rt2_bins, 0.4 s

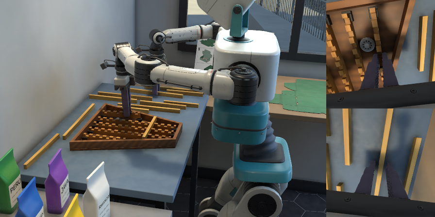R 422 -413 870, 0 0 -100, -11 -99 0, 26. L 482 -92 889, -7 0 -100, -5 -100 0, 9. Base. Camera 91 1547 1617, 14 -91 -39, -99 -16 2

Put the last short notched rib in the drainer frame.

0 128 128 126 128 128 128 203 128 128 120 127 116 128 254 128 128 128
